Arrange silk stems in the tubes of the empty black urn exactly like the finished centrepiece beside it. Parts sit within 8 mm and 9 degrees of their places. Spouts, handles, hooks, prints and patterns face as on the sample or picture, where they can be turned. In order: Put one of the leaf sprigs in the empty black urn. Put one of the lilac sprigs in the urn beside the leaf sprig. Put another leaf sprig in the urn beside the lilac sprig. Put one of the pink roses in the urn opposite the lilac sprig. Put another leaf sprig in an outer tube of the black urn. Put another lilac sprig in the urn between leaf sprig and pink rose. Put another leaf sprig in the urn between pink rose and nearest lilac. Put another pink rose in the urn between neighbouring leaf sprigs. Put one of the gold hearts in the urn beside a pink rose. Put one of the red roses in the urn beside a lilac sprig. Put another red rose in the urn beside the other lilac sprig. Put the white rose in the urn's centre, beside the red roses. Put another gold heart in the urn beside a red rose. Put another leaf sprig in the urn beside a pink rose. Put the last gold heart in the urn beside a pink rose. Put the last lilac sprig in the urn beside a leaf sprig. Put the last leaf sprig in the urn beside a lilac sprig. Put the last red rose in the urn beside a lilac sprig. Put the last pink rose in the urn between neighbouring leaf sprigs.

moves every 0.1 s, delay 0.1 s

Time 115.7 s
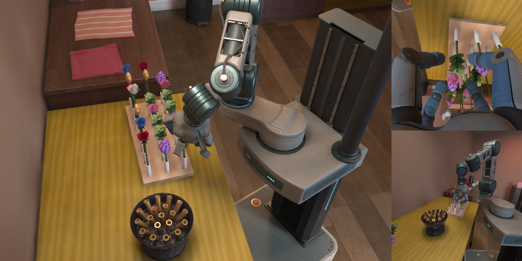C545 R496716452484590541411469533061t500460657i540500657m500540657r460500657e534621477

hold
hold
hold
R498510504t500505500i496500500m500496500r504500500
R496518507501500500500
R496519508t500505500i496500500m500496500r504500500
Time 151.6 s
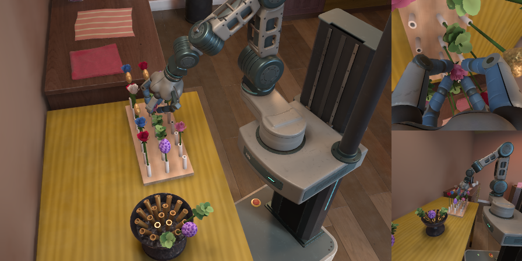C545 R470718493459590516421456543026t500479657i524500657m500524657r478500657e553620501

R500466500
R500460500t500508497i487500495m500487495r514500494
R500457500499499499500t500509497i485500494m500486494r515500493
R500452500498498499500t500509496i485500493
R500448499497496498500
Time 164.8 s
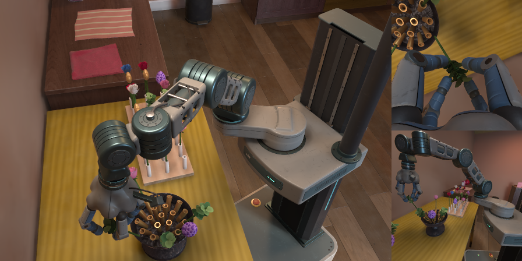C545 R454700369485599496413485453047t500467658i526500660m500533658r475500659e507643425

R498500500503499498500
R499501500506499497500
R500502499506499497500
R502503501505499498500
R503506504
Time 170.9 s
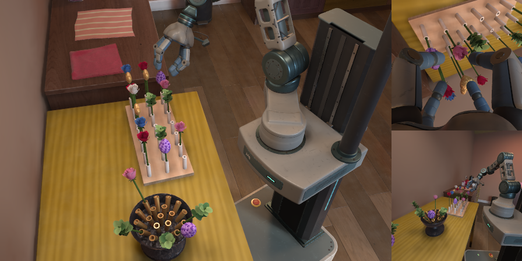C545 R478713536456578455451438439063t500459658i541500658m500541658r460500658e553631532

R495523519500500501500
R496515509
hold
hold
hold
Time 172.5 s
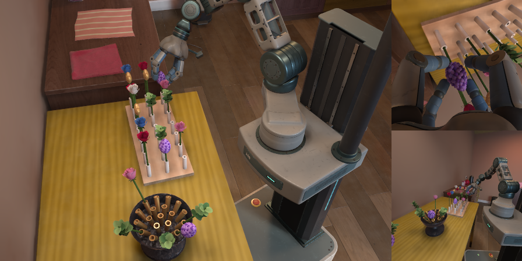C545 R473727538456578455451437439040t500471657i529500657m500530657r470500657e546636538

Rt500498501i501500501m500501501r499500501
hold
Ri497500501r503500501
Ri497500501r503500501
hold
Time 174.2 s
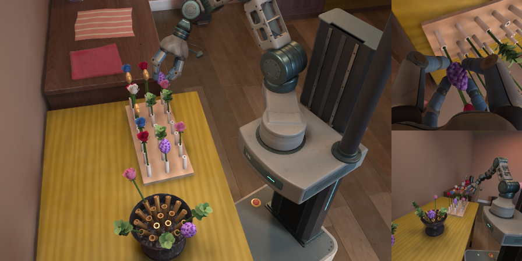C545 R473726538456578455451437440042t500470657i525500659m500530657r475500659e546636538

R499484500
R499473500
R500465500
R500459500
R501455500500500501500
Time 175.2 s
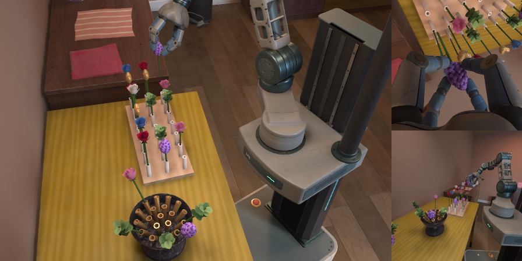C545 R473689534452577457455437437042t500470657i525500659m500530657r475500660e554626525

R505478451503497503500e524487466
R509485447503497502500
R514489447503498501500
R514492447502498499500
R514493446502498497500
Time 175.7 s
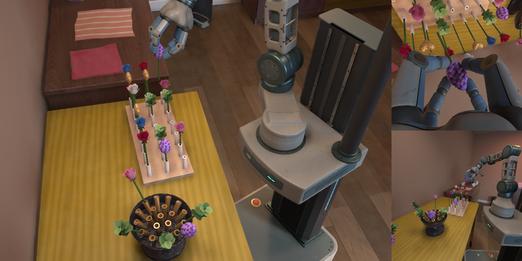C545 R477679508451577459460438432042t500470657i525500659m500530657r475500660e568620507

R513494446502499496500
R511495445502499495500
R509496445501498495500
R507497445501498495500
R506499445501498494500e502505508
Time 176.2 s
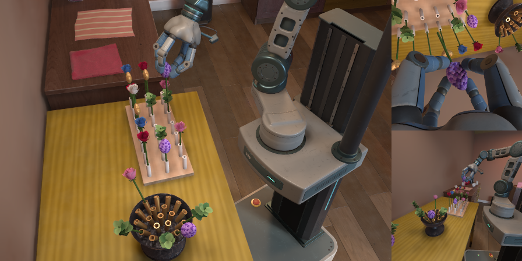C545 R483677480458582460457444429042t500470657i525500659m500530657r475500660e577622499

R504500445501499494500
R500502445501499495500
R496504444501499496500
R492505444501499496500
R489506446501499495500
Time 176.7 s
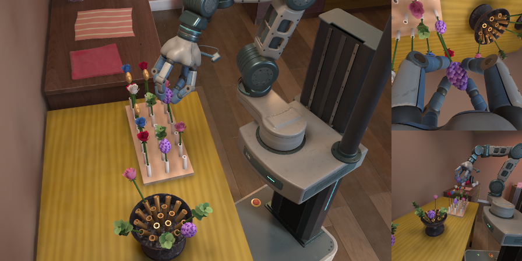C545 R483678451467586462454450427042t500470657i525500659m500530657r475500660e567624504

R484508447501499495500
R481510448500499494500
R477511450500499493500
R474511453500499492500
R470513454499499491500
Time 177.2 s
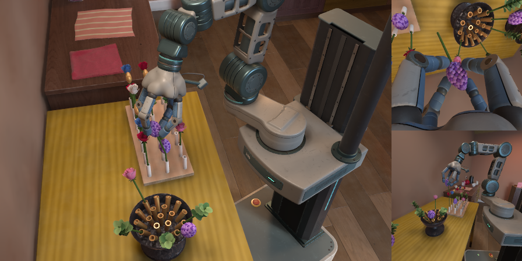C545 R474683423478590463449457425042t500470657i525500659m500530657r475500660e541621490

R468514456499499489500
R466515458498499488500
R465516459498499488500
R465518460498500488500
R466519460498500489500
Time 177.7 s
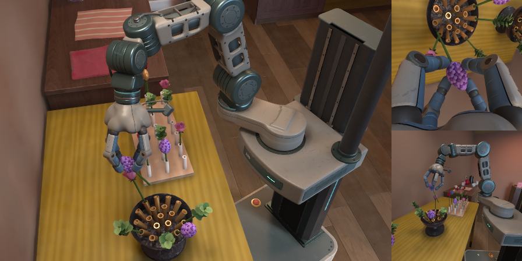C545 R457691401499592461442467425042t500470657i525500659m500530657r475500660e508627467

R471519463498500492500
R478518467499500494500
R489517478499500497500
R497515488
R501508497
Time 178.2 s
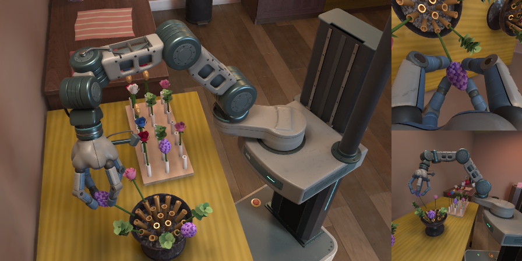C545 R446701385510591460439474425042t500470657i525500659m500530657r475500660e491636452

R501502500
hold
hold
hold
hold
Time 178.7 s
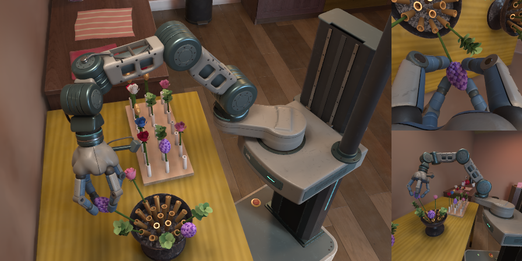C545 R447702384509591459439473426042t500470657i525500659m500530657r475500660e492636453

R501502500500500501500
R503504501500499502500e505500507
R505506502500499502500
R506509503
R507513502
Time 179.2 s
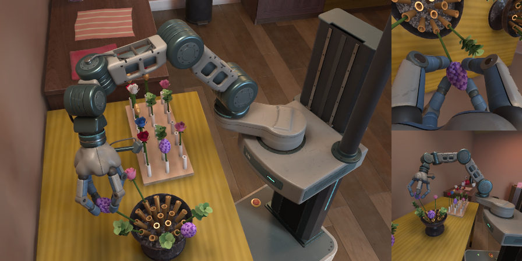C545 R448704385508591459440472425042t500470657i525500659m500530657r475500660e494636455

R508515502
R508514502
R507513502500500499500
R505511501
R503508500501500498500
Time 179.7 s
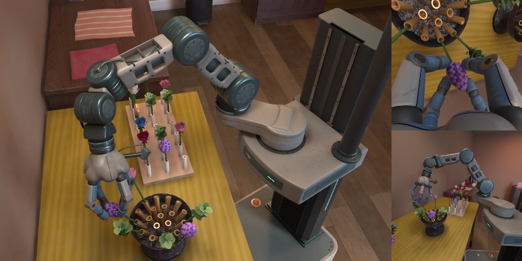C545 R452711386509591459440472425042t500470657i525500659m500530657r475500660e496636457

R502504500
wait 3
R500500500i497500499
Ri499500500r499500500
R499499501t500498500i502500500m500502500r498500500
R499497502t500495500i505500500m500505500r496500500
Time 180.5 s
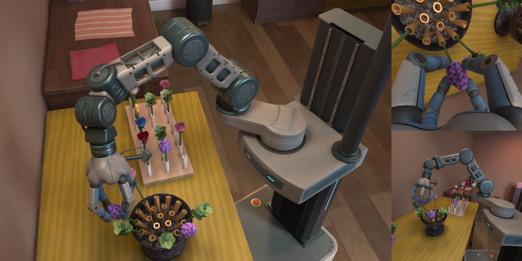C545 R453712386510591460439474425042t500469658i526500659m500531657r474500660e496636456

R499491504t500490500i516500499m500511500r485500499
R499483507t500491500i516500498r485500498
R498474513501502500500t500495500i511500498m500505500r489500498
R500468520502504501500i504500499r496500499
R506468531504508501500
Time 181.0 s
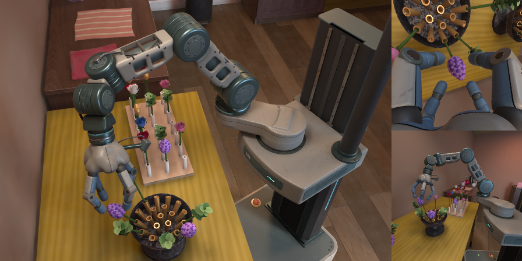C545 R452702392508592461437474426062t500459658i541500658m500540657r459500658e498632460

R513473541505512501500i499500500
R516481544507515501500
R517487543508517501500
R517492541508518502500
R517495542507518502500r501500500
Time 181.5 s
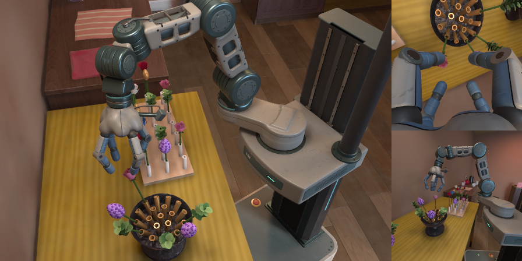C545 R459693413496596471420480444062t500459658i541500658m500540657r459500658e518623474

R517498543507519502500
R516500542507519502500
R515503541507519502500
R514504541506518502500
R514506541506518503500
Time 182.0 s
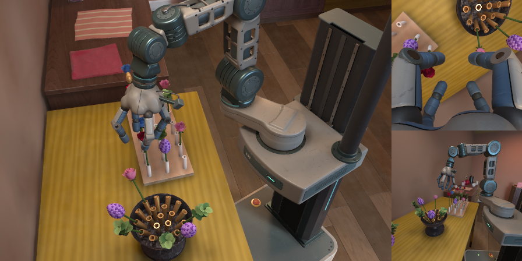C545 R467693436485598485406481471062t500459658i540500658m500540657r460500658e536620486

R514507542506519503500
R513508541506519503500
R512509541506519503500
R512511541506519503500
R512511541505519504500
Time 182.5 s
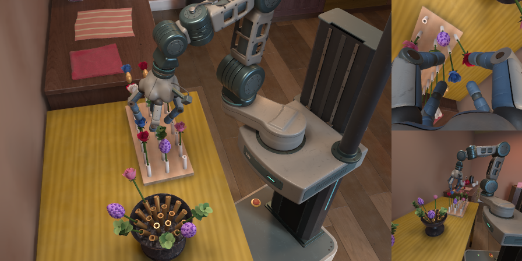C545 R474698458477597501403476503062t500459658i540500658m500540657r460500658e548621496

R511512541505519504500e511501516
R510512541506519504500
R509513541506518504500
R508514541506518504500
R508515542506518504500
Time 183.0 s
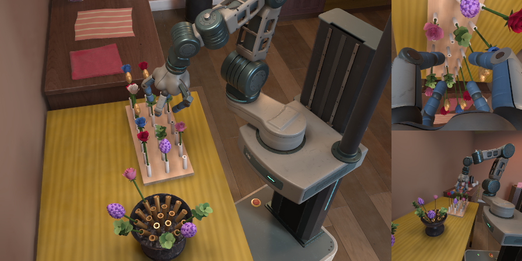C545 R479705481473594519411468532062t500459658i540500658m500540657r460500658e554622503

R508516543506518505500
R507518545505516505500e505494501
R506520546504513504500
R505520539503508503500
R501517526502504502500
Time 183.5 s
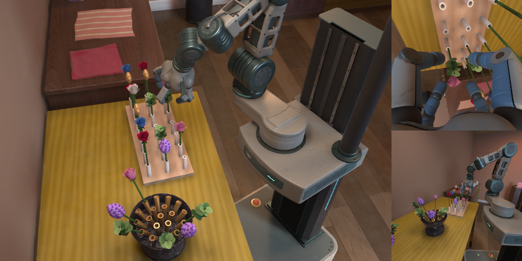C545 R483714504472590533425458551062t500459658i540500658m500540657r460500658e557621503

R499510512
hold
R500500500
hold
hold
R497509502t500505500i495500500m500495500r506500500
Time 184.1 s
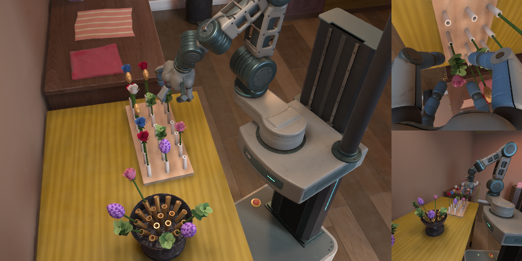C545 R483717507472590534425457551062t500459658i540500658m500540657r460500658e557620502

R494517505
R493518506t500505500i495500500m500495500r506500500
R495514505t500505500i495500500m500495500r506500500
R498508504t500505500i495500500m500495500r506500500
R499504502t500505500i495500500m500495500r506500500
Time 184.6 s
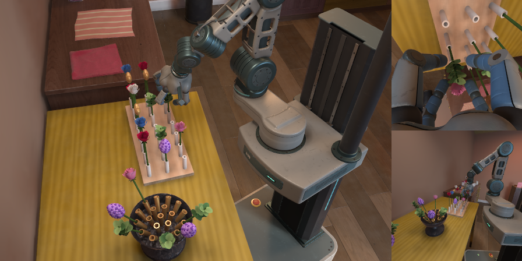C545 R480724510472590534425457551048t500467658i534500658m500534657r468500658e550620499

Rt500505500i495500500m500495500r506500500
Rt500505500i495500500m500495500r506500500
Rt500505500i495500500m500495500r506500500
Rt500501500i495500500m500500499r501500500
Ri495500500m500500499
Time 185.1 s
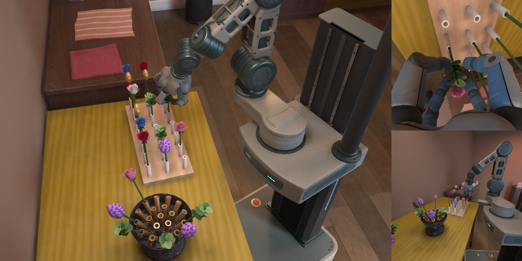C545 R480724510472590534425457551037t500473658i526500658m500529658r475500658e550620499

Rt500502499i499500499m500497499r504500498
Rt500507497i494500497m500491497r511500496
Rt500509496i490500495m500487495r515500494
Rm500488496r513500495
R500499500i489500496m500488496
R500492500r513500495
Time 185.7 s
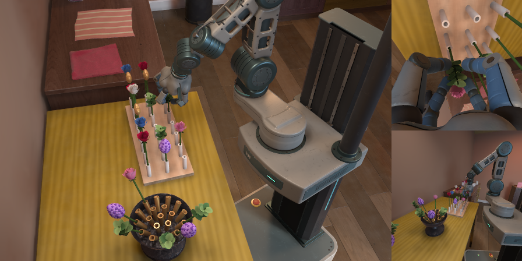C545 R480724510472590534425457551034t500474657i525500657m500527657r476500658e550620499

R500484500t500508497i489500495
R500474500m500488495
R500465499
R500459499t500509497i488500495m500487495r514500494e517500511
R500456497499499499500t500510497i487500494m500485494r516500493e515499510
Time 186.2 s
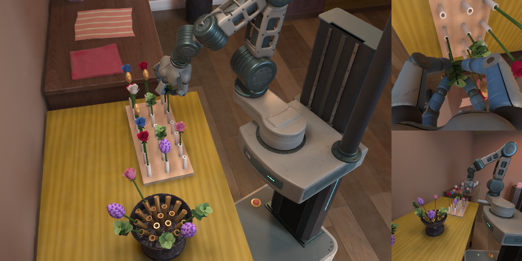C545 R480710510472590534425457551034t500474657i525500657m500527657r476500658e559620503

R501455489496496499500t500510496i486500494m500484494r517500492e516498507
R500456478493493500500e517501508
R502461471490490501500
R500466466488487501500t500510496
R499471463488485500500
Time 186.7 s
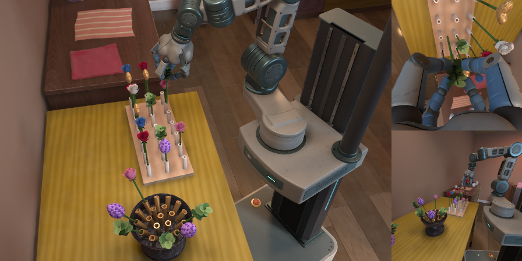C545 R480689498468593517419463545034t500474657i525500657m500527657r476500658e568621507

R499474460489484500500
R497477455491483500500
R494480451492483499500
R493483448493483498500
R492487446495483497500
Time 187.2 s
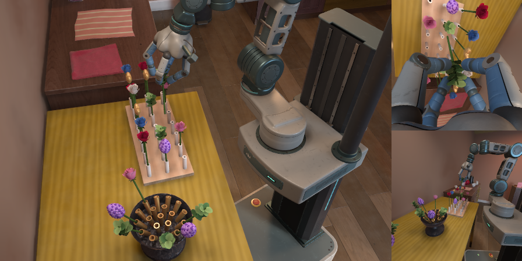C545 R478677474467594493408470525034t500474657i525500657m500527657r476500658e566621507

R492491445496483497500
R491494445496483498500
R490497445495484498500
R489500445496484497500
R486504445497485496500
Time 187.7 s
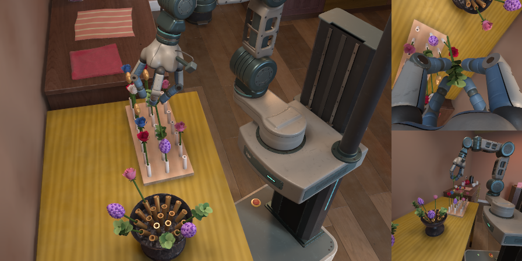C545 R474674445476595479403475498034t500474657i525500657m500527657r476500658e549620498

R484507446498485496500
R481510448499486495500
R478512450500487494500
R473517453500487494500
R469521457500488493500
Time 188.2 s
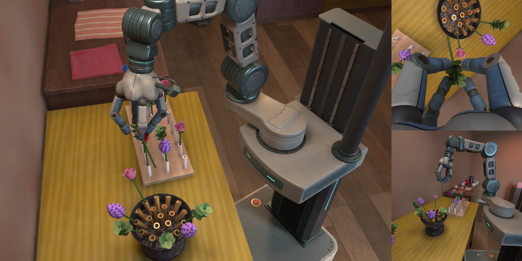C545 R463679418492596474405485474034t500474657i525500657m500527657r476500658e522623479

R466526464500489493500
R464530469501490494500
R467531476500492495500
R473530482500495497500
R485525489500498498500
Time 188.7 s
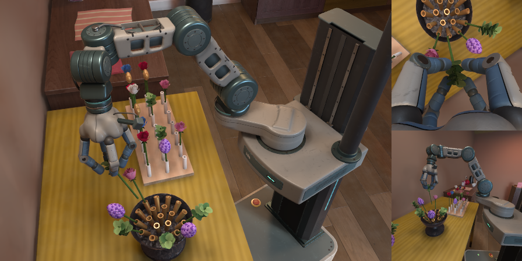C545 R447695403506597475409495459034t500474657i525500657m500527657r476500658e495633459

R497518494
R502510498500500501500e501507506
hold
hold
hold
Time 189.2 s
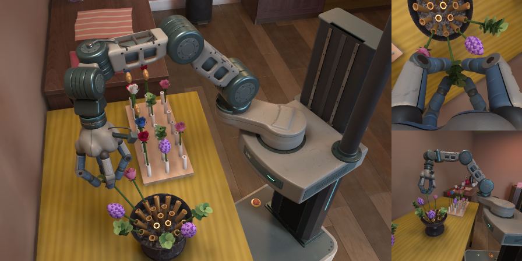C545 R446700402507597475409496458034t500474657i525500657m500527657r476500658e494637460

hold
hold
R500501501500500499500
R502503501
R504507500
R506510500
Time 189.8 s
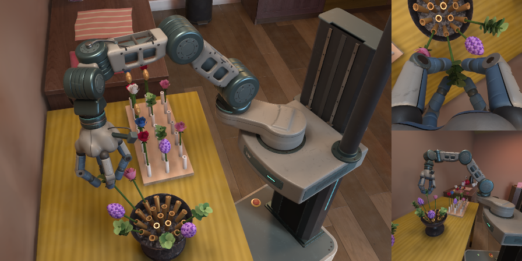C545 R447701402508597475409497458034t500474657i525500657m500527657r476500658e494637460

R507512499
R508514498
R508515498499500499500
R507513498
R504511498500500499500
